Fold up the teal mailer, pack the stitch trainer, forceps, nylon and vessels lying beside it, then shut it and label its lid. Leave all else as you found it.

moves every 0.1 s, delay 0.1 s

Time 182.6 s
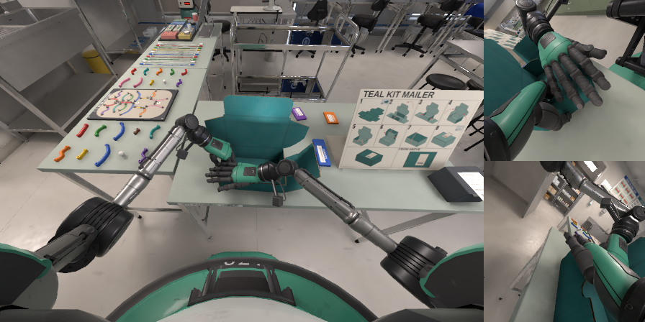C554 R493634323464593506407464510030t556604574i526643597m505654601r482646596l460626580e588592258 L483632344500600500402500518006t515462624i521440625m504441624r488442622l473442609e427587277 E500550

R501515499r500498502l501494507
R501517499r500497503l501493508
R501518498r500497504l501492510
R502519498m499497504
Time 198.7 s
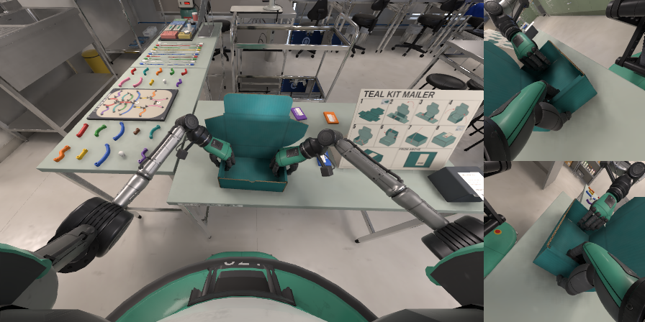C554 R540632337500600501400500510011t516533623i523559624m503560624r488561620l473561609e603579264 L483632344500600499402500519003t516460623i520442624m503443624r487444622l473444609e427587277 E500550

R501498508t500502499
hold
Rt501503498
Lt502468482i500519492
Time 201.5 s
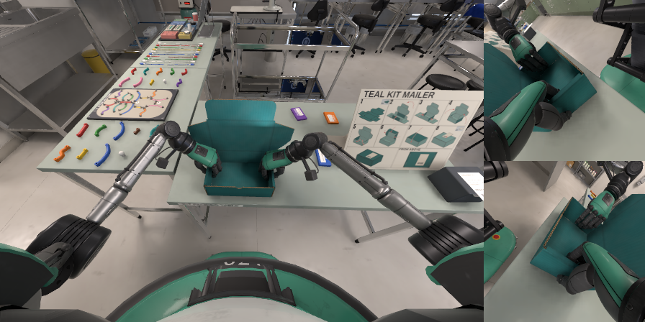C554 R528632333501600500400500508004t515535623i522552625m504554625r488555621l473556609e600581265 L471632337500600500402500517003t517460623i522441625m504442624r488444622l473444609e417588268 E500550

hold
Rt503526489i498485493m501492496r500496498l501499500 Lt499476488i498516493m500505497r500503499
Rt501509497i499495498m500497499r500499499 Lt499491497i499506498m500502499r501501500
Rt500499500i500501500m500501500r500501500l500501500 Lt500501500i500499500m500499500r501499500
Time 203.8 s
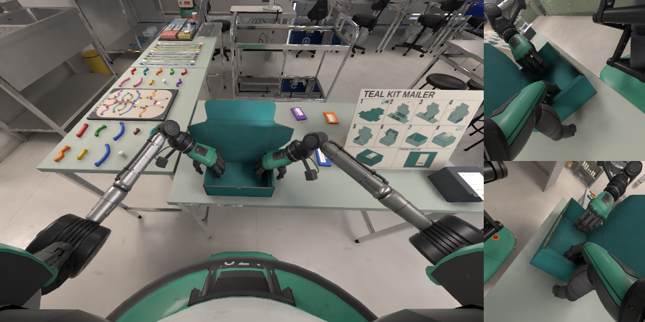C554 R527630332500600500400500509055t515512625i522581625m504582625r488582621l472584609e600581265 L471630337500600499402500518055t515488624i521418625m504418625r487418622l473416609e417588268 E500550

R500462497 L500459497500499500500
R500466486499498500500 L499465483500495500500
R499473473499496500500 L498475467500491500500
R499482465500496500500 L498485460500490500500
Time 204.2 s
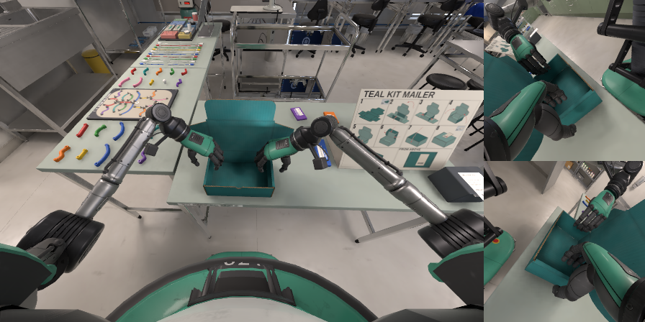C554 R527615330500600501400500508055t515512625i522581625m504582625r488582621l472584609e603577266 L471615334500600500401500515055t515488624i521418625m504418625r487418622l473416609e413586268 E500550

R499488467500496500500 L499490464499491500500
R500495480 L499495478499495500500
R500499494 L500499493499498500500
hold
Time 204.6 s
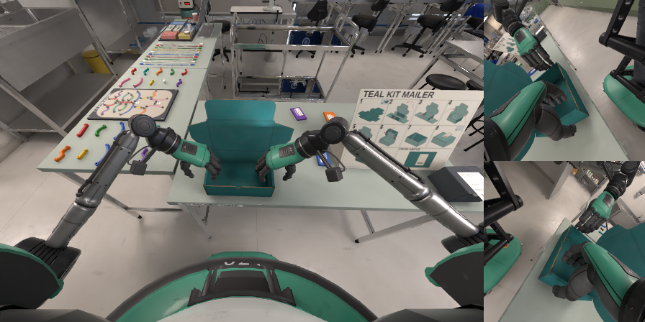C554 R527610319500600501400500503055t515512625i522581625m504582625r488582621l472584609e609575262 L470610321500600500400500503055t515488624i521418625m504418625r487418622l473416609e407587257 E500550

hold
R500499500 L500499500
R500494499e501492501 L500494499e496492500
R500486499e501483500 L500485500501500500500e492479501
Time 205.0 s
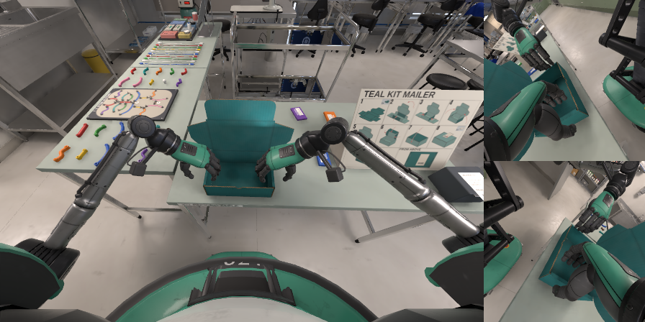C554 R527610318500600500400500503055t515512625i522581625m504582625r488582621l472584609e609575261 L470610320500600499400500503055t515488624i521418625m504418625r487418622l473416609e407587257 E500550

R500477500501500500500e500476499 L499477500e489468501
R500473500e499474499 L500473500e490465502
R500472500e499475500 L500472499e491466503
R500476500e498477500 L500475500e494469502
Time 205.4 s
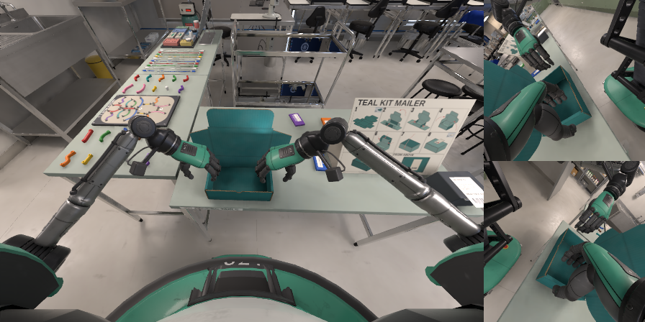C553 R527609321500600501400500503055t515512625i522581625m504582625r488582621l472584609e609574263 L470609323499600500400499503055t515488624i521418625m504418625r487418622l473416609e403584260 E500550

R500479500e498478499 L500480500e495472500
R500481500e498478499 L500482500e496472500
R500485500e498479498 L500486500e496473499
R500493499499500500500e498486498 L499493500e496480499
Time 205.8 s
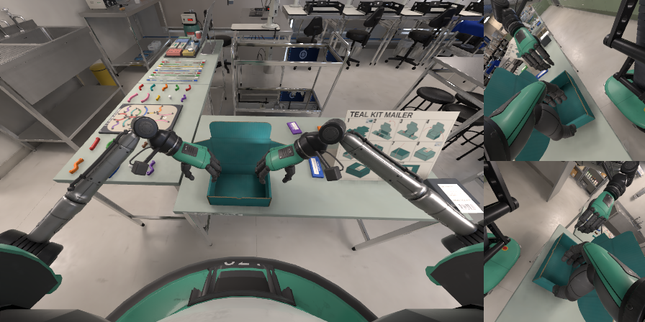C552 R527609323500600501400500503055t515512625i522581625m504582625r488582621l472584609e608574265 L470609325499600500400499503055t515488624i521418625m504418625r487418622l473416609e401581263 E500550

hold
hold
hold
hold
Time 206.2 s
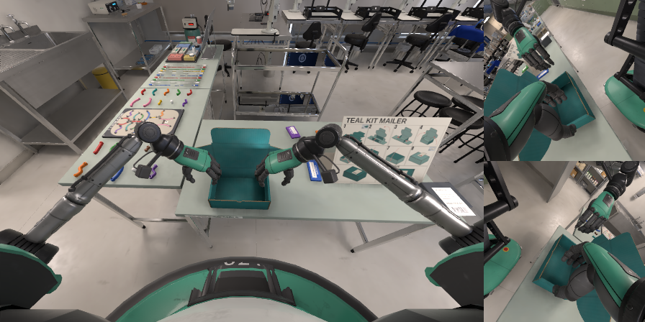C551 R527612324500600500400500503055t515512625i522581625m504582625r488582621l472584609e608575266 L470612326500600500400500503055t515488624i521418625m504418625r487418622l473416609e400580263 E500550

R500499500
Lt513494501i500491500m500497501r500499500
Lt539474495i502475496m499479502r500490500l499497500
Lt553451480i504454484m500454495r498472498l496490498
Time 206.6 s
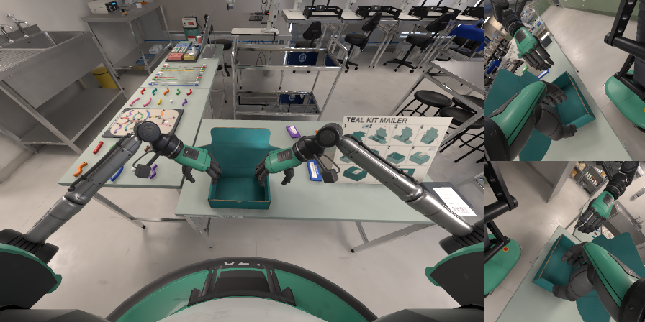C551 R527611324500600500400500503055t515512625i522581625m504582625r488582621l472584609e608575266 L470611326500600500400500503055t517487624i521417625m504418626r487418622l473416609e400580263 E500550

Lt542433463i505454478m500439480r497453488l491474488
Lt506430454i504465477m501451475r496450477l489468480
Li502483486r497466479l492475482
Lt483477485i501492492m500490491
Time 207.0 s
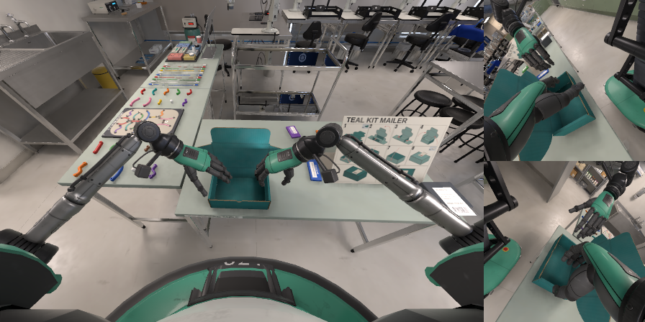C551 R527611324500600500400500503055t515512625i522581625m504582625r488582621l472584609e608575265 L470611326500600500400500503045t575421590i526365605m504357611r484372612l465392599e400580263 E500550

Lt489493498r499495494l499494494
L501499500499499500500t495497499i500498498m500499499l499497496
R504499502497505503500 L502501499498495501500
R508499505494510507500 L504504498498490503500t501500500r500499499
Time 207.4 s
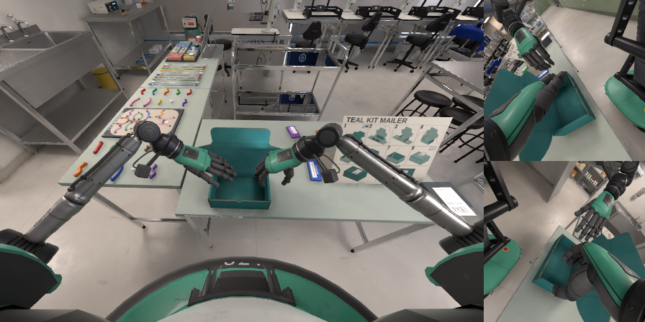C551 R527611324500600500400500503055t515512625i522581625m504582625r488582621l472584609e608575266 L470611326500600500400500502030t557397575i527357597m504347602r482356598l460377586e400580263 E500550

R510500506491512509500 L506506497498486504500t501500500l500501501
R510500506491513510500 L507506497497485504500l500498497
R511500506490514511500 L506506498497484504500
R512501506490514511500 L506507498497484505500t499499500l499497496
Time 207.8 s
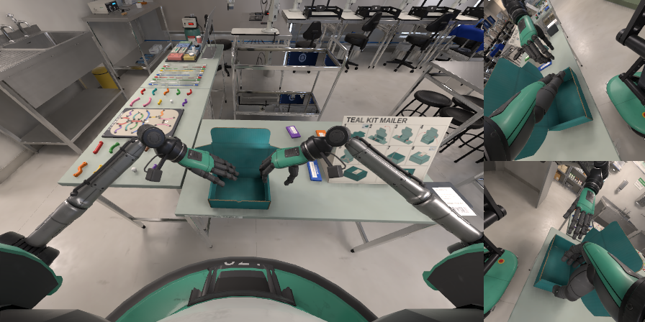C551 R530611325488599490402490519055t515512625i522581625m504582625r488582621l472584609e610575262 L472614325495600495401495485030t557397575i527356597m504347602r482355597l461380589e400581262 E500550

R511501506490514510500 L506507497497484505500
R511501506491514510500 L506506497497485505500
R511501505491514510500 L506506497497485504500t501500500
R511501505490514510500 L506506498497484504500t499500500
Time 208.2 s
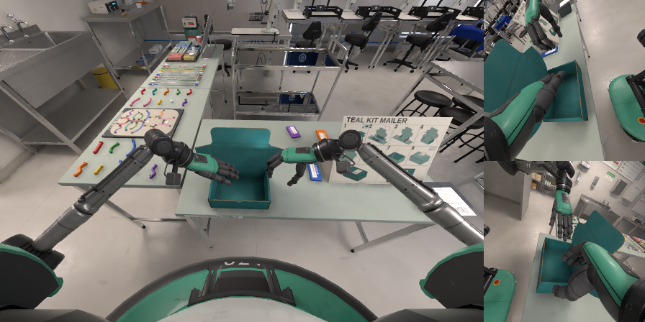C551 R534611328470593481411480540055t515512625i522581625m504582625r488582621l472584609e612575256 L474617323490599489408487463029t556396574i527356597m505347602r482355597l461380589e402583261 E500550

R511501505490514510500 L506507498496484505500t499500500
R511501506490514510500 L506507498496484505500t501500500
R511501505490514510500 L506507497497485505500t499499500
R510501505491513510500 L506506497497485504500t499499500
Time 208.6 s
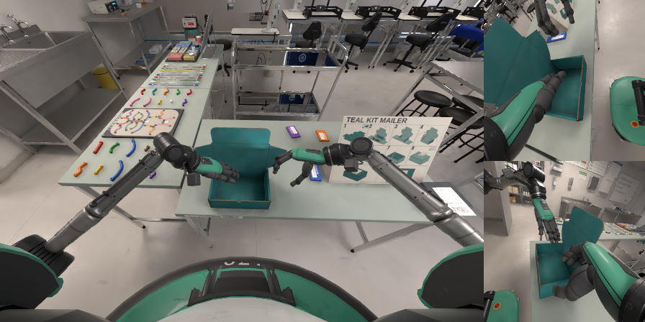C551 R538611330452585476424475560055t515512625i522581625m504582625r488582621l472584609e613576251 L476620322487597481420478444030t556397574i527356597m505347602r482355597l460380589e405586262 E500550

R510501504491513510500 L506506497497485505500t501500500
R511501504490514511500 L506507498497484505500t498499500
R511502504490514511500 L506507498497484505500t499500500
R510502505490514510500 L506507498497485505500t498499500
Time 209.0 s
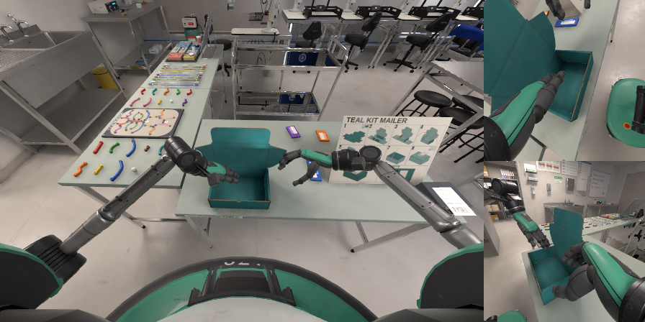C551 R542611332436573476442474577055t515512625i522581625m504582625r488582621l472584609e613577246 L479622321486595473436470429030t557396574i527356597m505347602r482355597l460380589e409588262 E500550

R510502504490514510500 L506508498496485505500
R510501504491514510500 L505509499496485505500t501500500
R510501504491514510500 L506510500495485505500
R510501504490514510500 L505512502494486506500t499500500
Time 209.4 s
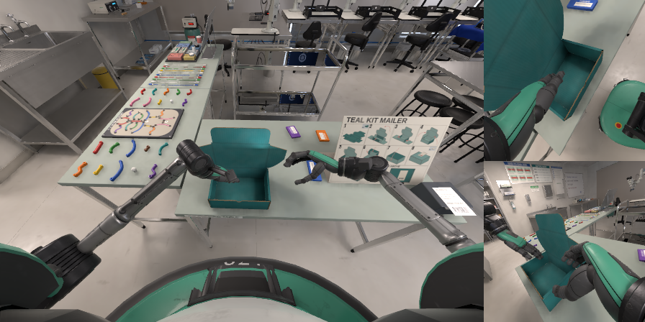C551 R546612334422559481462479590055t515512625i522581625m504582625r488582621l472584609e612578241 L481626320486593465455462419029t555396574i527356597m505347602r482355597l460380588e415591263 E500550

R510502504490514510500 L505516505491489506500
R510502505491513511500 L505520508489491506500t501500500
R509503509491513511500 L504523512487495506500t501500500
R509504514490514510500 L503525513486498505500
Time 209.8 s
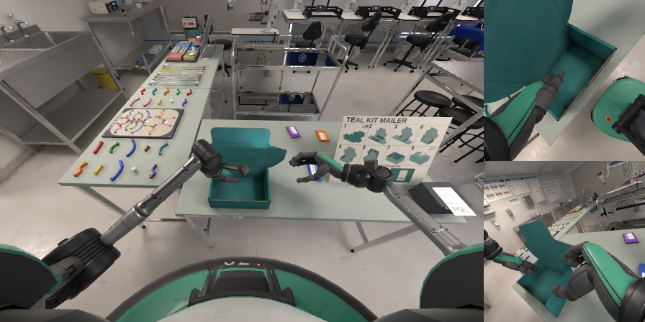C551 R549612336411545490483488598055t515512625i522581625m504582625r488582621l472584609e611580236 L483632321486586451473449418029t555396574i527356597m505347602r482355597l460380588e423593268 E500550

R509506526491512508500e495505512 L502524511487500504500
R508508539494509507500e490509527 L502521508490500503500t501500500
R506510551497506504500 L501516506493500502500
R503511555 L501511505494500502500t499500500
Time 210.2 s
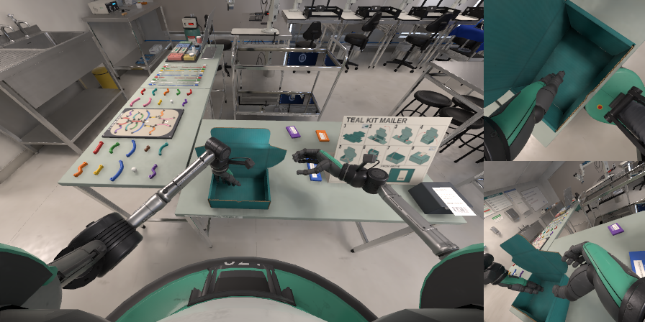C551 R553614347405532501501499600055t515512625i522581625m504582625r488582621l472584609e608583240 L484642325481574436479433429029t556396574i527356597m505347602r482355597l460379588e432591275 E500550

R502509552 L501505503491500503500t497499500e511492514
R501509545 L500503502487500504500t496499500l500498497e511488520
R501507529 L500503501488500503500t496499500m501497497
R500504513 Lt501500500
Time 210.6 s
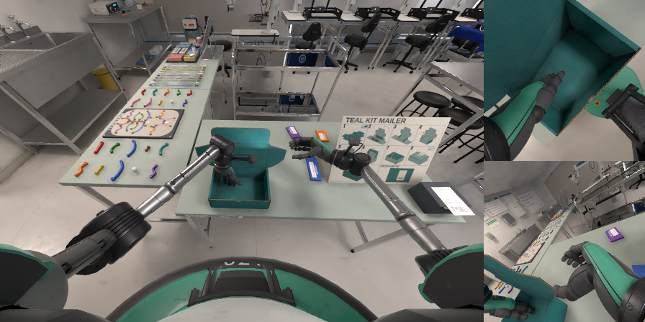C551 R554617368405530502502500600055t515512625i522581625m504582625r488582621l472584609e599586261 L485641328479569430481427434028t554396574i527356597m504348604r482355597l460379588e436588282 E500550

Lm501497496
Lm501495495
Lm502495494
hold
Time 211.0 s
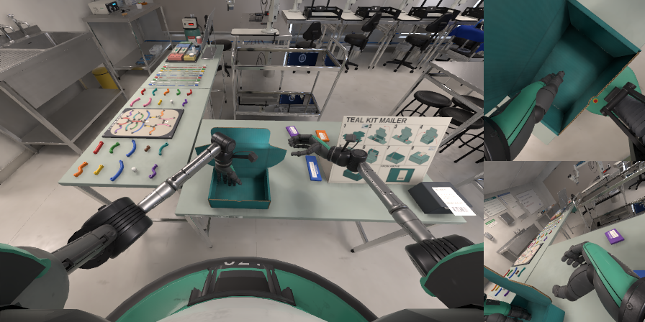C551 R554618370405531503503500600055t515512625i522581625m504582625r488582621l472584609e598586263 L485641328479567429481426435028t555396574i527356597m504349604r482355597l461379588e437587283 E500550

L498508499m502498498
Lm502495494
L498508498
Lm502494492
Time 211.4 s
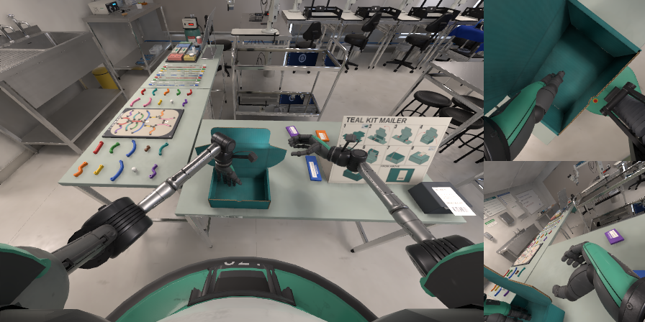C551 R554618370405531503503500600055t515512625i522581625m504582625r488582621l472584609e598586263 L485641328479567429481426435028t555396574i527356597m504349605r482355597l461379588e437587283 E500550

Lm502494492
L499508498m502495492
Lm502494491
Lm502494491
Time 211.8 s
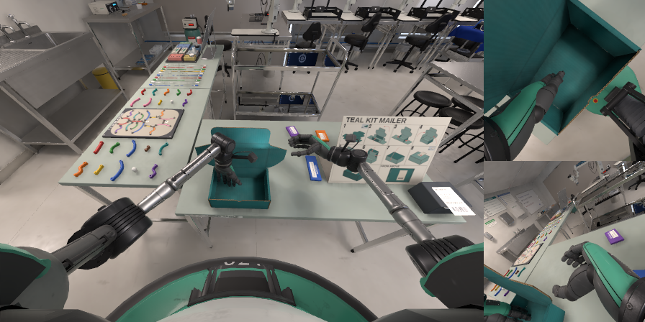C551 R554618370405531503503500600055t515512625i522581625m504582625r488582621l472584609e598586263 L485641328479567429481426435029t555396574i527356597m504348604r482355597l461379588e436588283 E500550

Lm502494490
Lm502494490
Lm502494489
hold
Lm502494488
R499501504 Lm502492487
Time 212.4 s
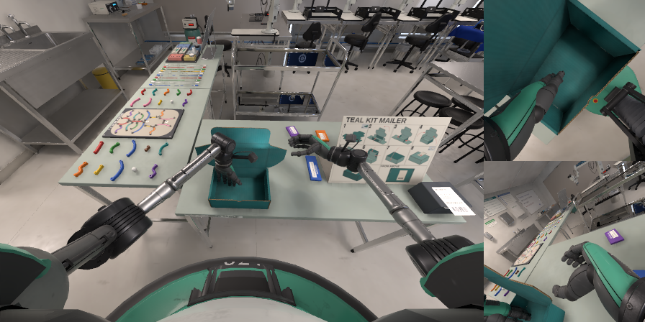C551 R554618370405531503503500600055t515512625i522581625m504582625r488582621l472584609e598586263 L485641328479567429482426435029t555396574i527356597m504348602r482355597l461379588e436588283 E500550

R493501511 Lm502493492
R484501519 L499508499
R475501517
R470501508 Lm502493494
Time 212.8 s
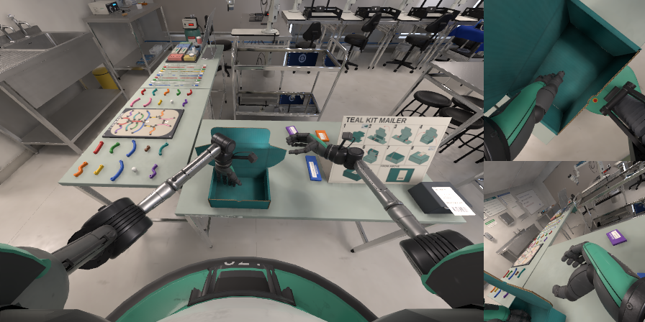C551 R551618374405531503503500600055t515512625i522581625m504582625r488582621l472584609e595586267 L485641328479567429482426436029t555396574i527356597m504348599r482355597l461379588e437588283 E500550

R472501499
R478501493 Lm503492493
R487501487
R495502483 Lm503491489
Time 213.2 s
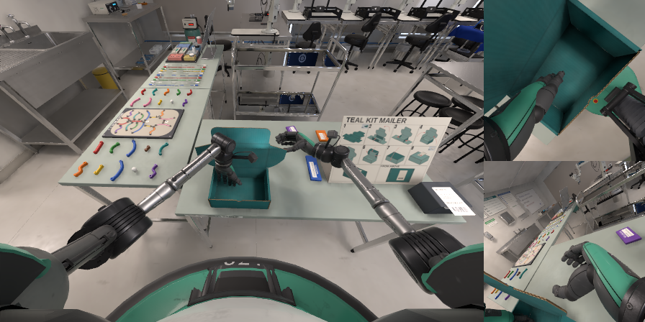C551 R540618374405532503503500600055t515512625i522581625m504582625r488582621l472584609e593588267 L485641328479568429481426435028t555396574i527356597m504348602r482355597l461379588e437588283 E500550

R500501482e513500480 Lm503492491
R500501481e513499481
R500501481t500499500 L499508499
R499501481
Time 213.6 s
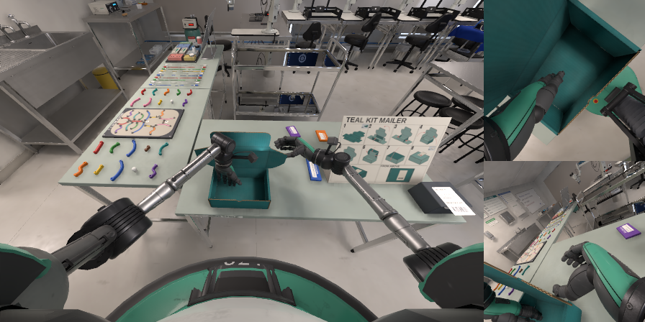C551 R538618366405532503503500600053t515514625i522581625m504582625r488582621l472584609e597588259 L485641328479568429482426435029t555396574i527356597m504348603r482355597l461379588e436588283 E500550

R497501481t500496500
R495502481t500493500 L499508499493501501500
R490502484t500492500 Ll500501501
R485502487t500491500 Ll499498497
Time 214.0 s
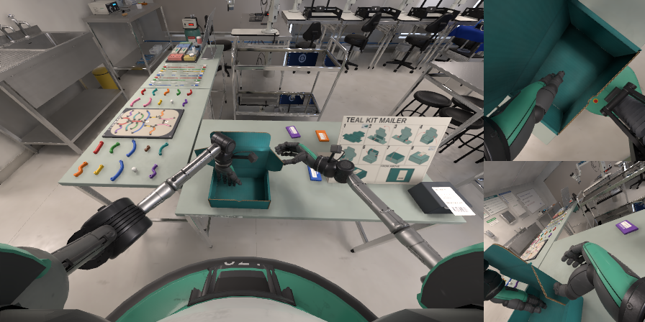C551 R538618357405532503503500600050t515517624i522581625m504582625r488582621l472584609e600588251 L485641328479568429482426435029t555396574i527356597m504348603r482355597l461379588e436588283 E500550

R481501493t501491500 Lm503492489
R479501499
R479501505
R479501508 Lm503493491
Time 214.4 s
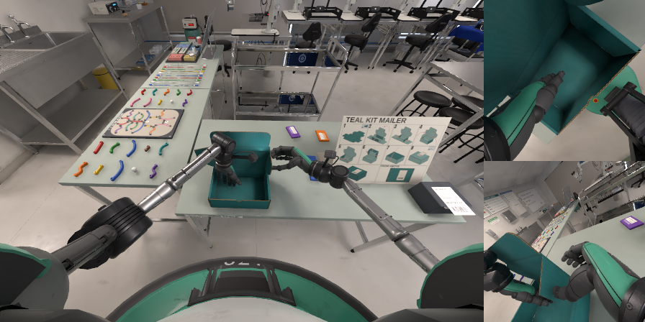C551 R531618353405532503503500600057t514510624i522581625m504582625r488582621l472584609e600589249 L485641328479567429482426435029t555396574i527356597m504348602r482355597l460380588e437587283 E500550

R480501510 Lm503493492
R482501512t501500500
R489502509t501501500
R495501506t501503500 Lm503492489
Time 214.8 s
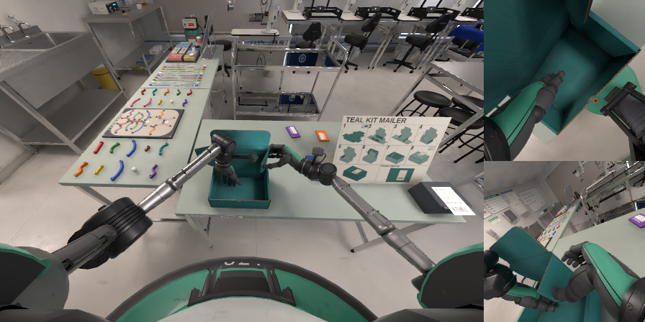C551 R523618356405531502503500600060t515507624i522581625m504582625r488582621l472584609e597590253 L485641328479567429482426435029t555396574i527356597m504348603r482355597l460379588e437587283 E500550

Rt500503500 Lm503491488
Rt500504501
Rt500502501i499499500m500499500l500499500 Ll500498497
Ri499495500m500495500r500495500l500495500 Lm503491488
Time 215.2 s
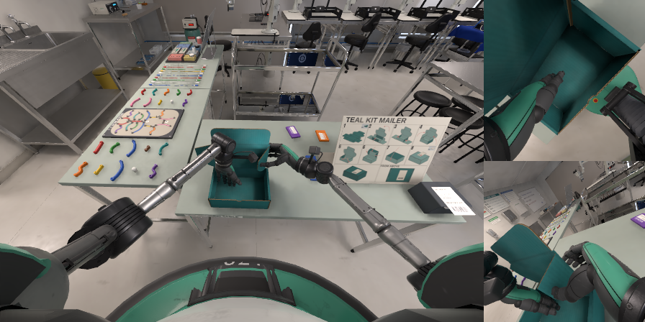C551 R522618357405531503503500600057t516509624i522581625m504582625r488582621l472584609e596590254 L485641328479567429482426435029t555396574i527356597m504347603r482355597l460379588e437588283 E500550

Rl500495500
Rt500499500i500495500m500495500r500495500l500495500 Lm502496493
Ri500495500m500495500r500495500l500495500 Lm502497496
Ri500495500m500495500r500495500l500495500 L498507498m502499498
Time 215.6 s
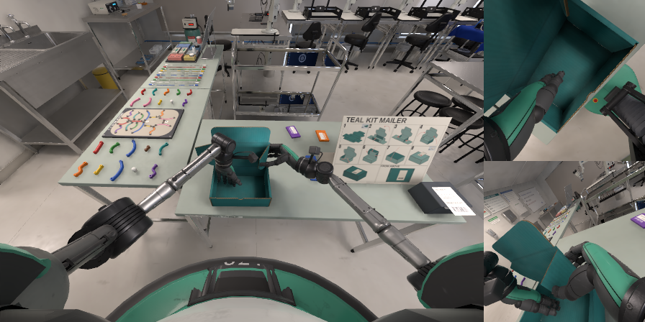C551 R522618357405532503503500600051t515510625i521576626m504577625r488577621l472579609e596590254 L485641328479567429482426436032t555396574i527356597m505341595r482355597l461380588e437587283 E500550

Ri500495500m500495500r500495500l500495500 Lm502499498
Ri500494500m500495500r500495500l500495500 L498508498m502500500
Ri500494500m500499500r500495500l500495500 L499508499
Rt501510499i500496499m500498499r500499500l500495500 Lm501501501
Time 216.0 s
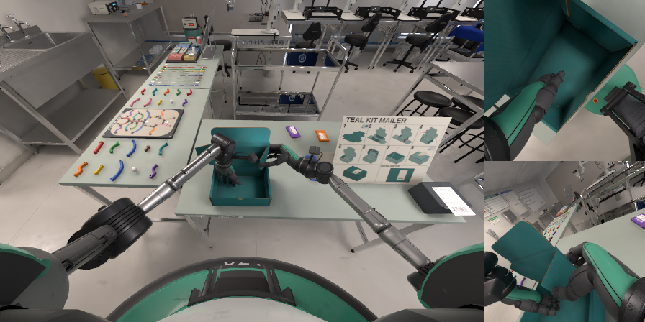C551 R522618357405532503503500600048t515509625i521571626m504572626r488572622l472573609e596590254 L485641328479567429481426435032t555396574i527356597m505341594r482355597l461380588e436588282 E500550

Rt502527496i500490497m500495498r500498499
Rt504540491i500484495m500491497r500496499l501498500 Lm501501501
R500501501t503534491i500482494m500491497r500495499l501496500
Rt503526490i499477492m501485496l501495499 Lm501501502
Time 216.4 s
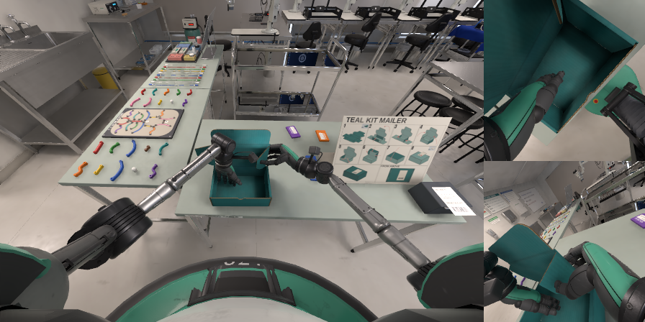C551 R522618357405532503503500600024t515528623i521565624m504567624r488569621l472569609e596590254 L485641328479568429481426435032t555396574i527356597m505342595r482355597l461380588e436588282 E500550

Rt501516494i499477492m501484496r500497499l500498500 Lm501502503
Rm501485497r500497500l500498500 L498509497m501503504
Rt501513495i498479492m500486496 Lm501505507
Rt501517493i495479492m500485495r500498500 Lm501506507
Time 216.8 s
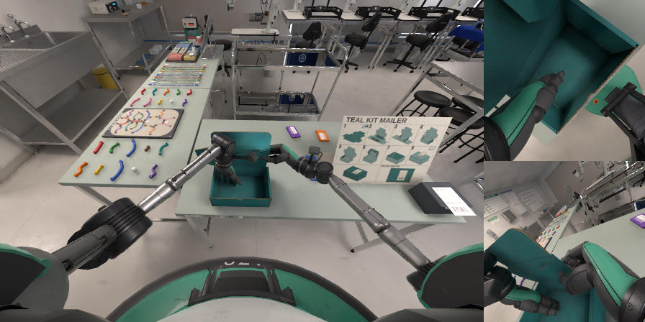C551 R522618357405532503503500600001t517540620i524555624m505558624r488565620l473565609e596590254 L486641328479568430481427435031t555396574i527356597m505343597r482355597l461380588e436588282 E500550

Rt501519492i495479491m500485494r500497500l500498500
Rt501520491i497478490m500484493 Lm500506507
Ri498478489 L497508496m500506507
Rr500497500l500498500 Lm500506507
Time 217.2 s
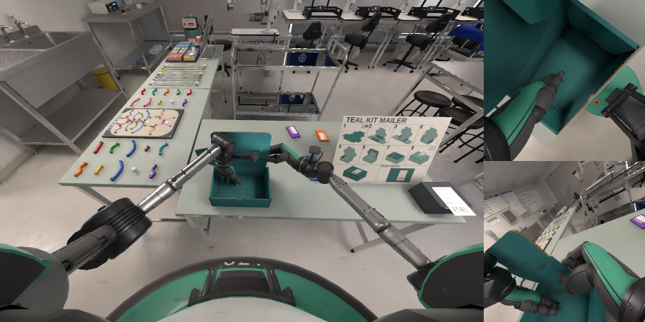C551 R522618357405531503503499600001t516538621i521553625m503556625r488562621l473563609e596590254 L486641328479569430481427434031t555396574i527356597m505344599r482355597l461379588e436588282 E500550

hold
L497509496
Rm505485492r501497499l500498500 Lm500507508
Lm500507508
Lm500508508
R500500501500500500500
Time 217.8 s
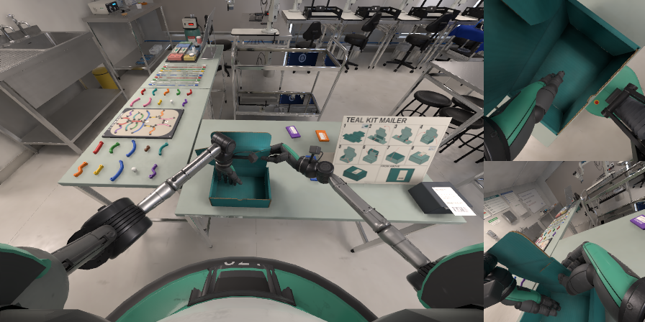C551 R522617357405531504503499600001t514537621i520552624m501554625r487559620l473560609e596590254 L486641329479569430480427434030t555396574i527356597m505345600r482355597l461379588e436588282 E500550

Rt503522491m504485491l500499500 Lm500508508
Lm500508509
hold
R499500500m499487492r500499500l500499500 Lm500508509
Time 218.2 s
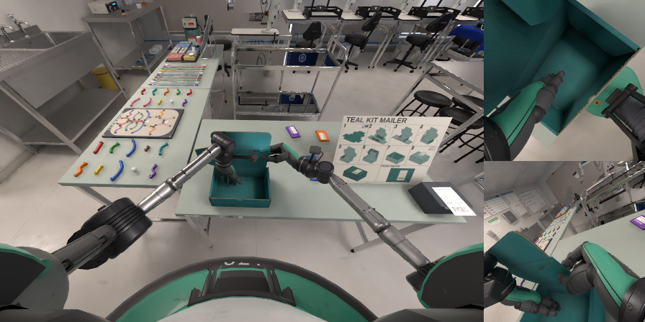C551 R522617358405531504504499600001t515537622i520552624m507553624r488557620l473559609e596590253 L486641329479569431480428434030t555396574i527356597m505346600r482355597l461379588e436588282 E500550

R500500501 Lm500509509
hold
hold
Rm496488493r500499500l500499500 Lm500509510
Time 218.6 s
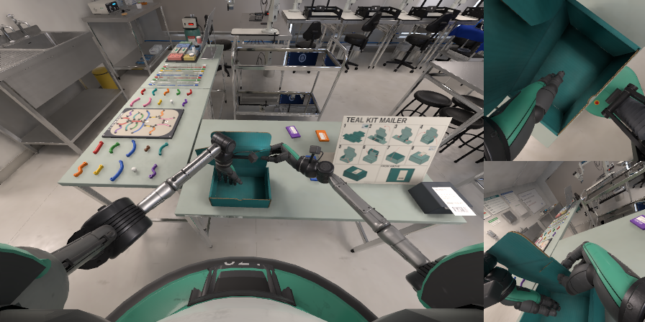C551 R522617358405531504503499600001t515537622i520551624m509553624r488557620l473558609e596590254 L486641329479569431480428434030t555396574i527356597m505346601r482355597l461379588e436588282 E500550

Lm500510510
hold
hold
Rt505523490m504487493r500498500l500499500
Rt503518494i500485493m503489494r500499500 Lm499510511
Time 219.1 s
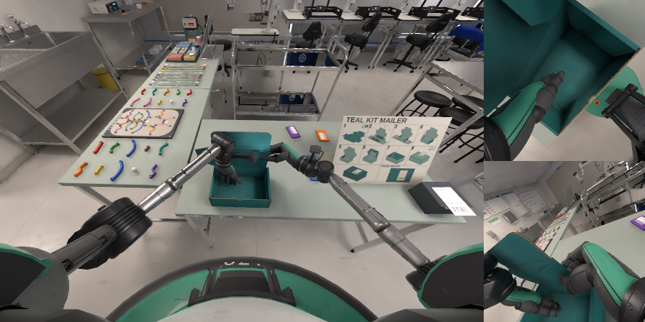C551 R522617358405531504503498600001t514536622i520551624m501553624r488556620l473557609e596590254 L486641329479569431480428434030t555396574i527356597m505346601r482355597l461379588e436588282 E500550

Rt501506498i500495498m501497498
Rt500499500i501500500m499501500r500501500l500501500
Ri503501500m500501500r500502500l500503500 Ll500501501
Rt500498500i501501500m499502500r500503500 Lm500511511l499498497
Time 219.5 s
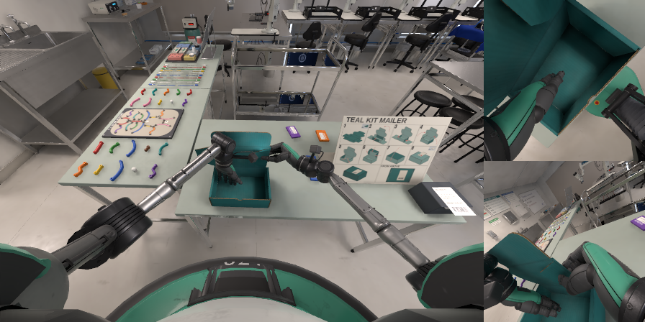C551 R522617358405531504503498600003t513535622i519552625m502554624r487556620l473557609e596590254 L486641329479569431480428434030t555396574i527356597m504346601r482355597l461379588e436588282 E500550

Rt500498500i500502500r500503500l500504500
Rt500495500i500507499m499507499r500505500l500508500 Lm500511510
Rt501487501i500516500m500513500r500511501l499512500
Rt502480501i501522499m502520499r499516501l500512501
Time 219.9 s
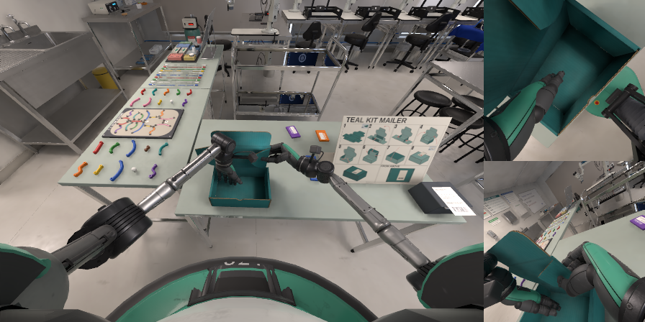C551 R522617358405531504503499600011t513531622i520557625m501558624r487560620l473562609e596590254 L486641329479569431480428434030t555396574i527356597m504346601r482355597l460380588e436587282 E500550

Rt502473501i501525500m502522500r499518501l499517500
Rt502475499i501515500m502514500r500513500l501513500 Lm500511511l500498497
Rt501481499i500506501m502508502r501509500 Lm500512512
Rt500494499m501502501l500505500
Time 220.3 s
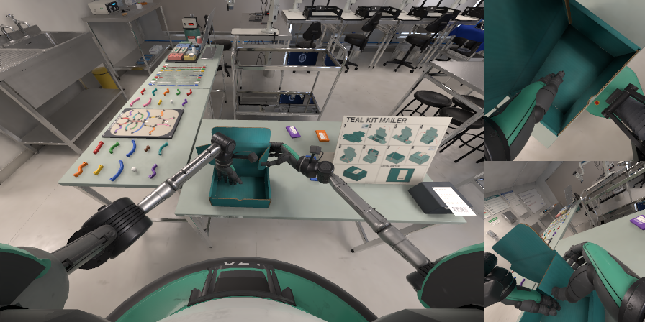C551 R522617358405531503503499600063t515504624i521583625m503581624r486579622l472581610e596590253 L486641329479569431480428434029t555396574i527356597m504346601r482355597l460379588e436587282 E500550

Rt500507501r501502500
Rt499511501
Rt499511501
R501501501t500508501
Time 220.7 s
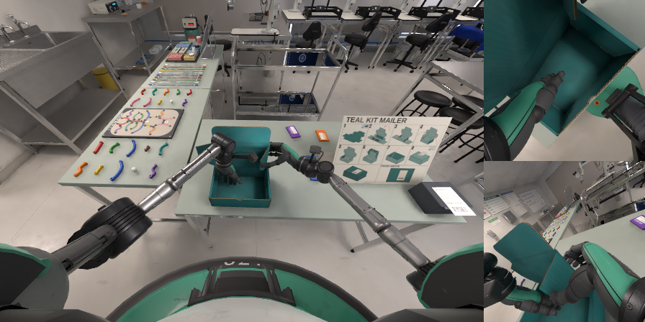C551 R522617358405531503503499600066t515502624i521583625m504583625r487583622l472586610e596590254 L486641329479569431480428434029t555396574i527356597m504346601r482355597l461380589e436587282 E500550

R510502499499500500500t500506501
R520503497
R526502498499500500500t500501500
R527501499t500499500 Lm500512512
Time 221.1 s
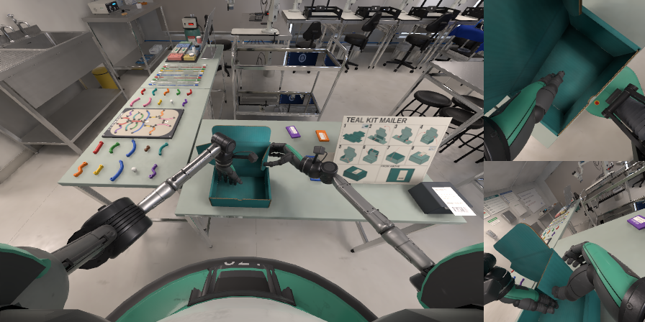C551 R526618357405531503503500600058t515510625i521583625m504583625r488583622l472586610e597590252 L486641329479569431480428434029t555396574i527356597m505346601r482355597l461380589e436587282 E500550

R527500500t500499500 L496509493
R527501498t500501500 L496509493492500502500
R521501490499498497500t500501500 L495509489496500501500m500512513
R515501480499496493500 L493508485502500499500
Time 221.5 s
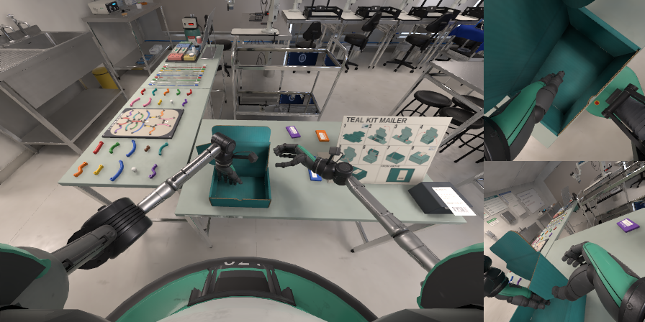C551 R538618356405531503503500600058t515510625i521583625m504583625r488583622l472586610e600589249 L486641329479569431480428434029t555396574i527356597m504346601r482355597l461380589e436588282 E500550

R512500472498494490500 L493506482507500498500
R514499466498494489500e529474483 L493502482510500497500m499510509
R515500464498494488500e530470482 L495494481512500496500m499504503
R516501464498494489500e527469482 L496486478514500496500m500496496
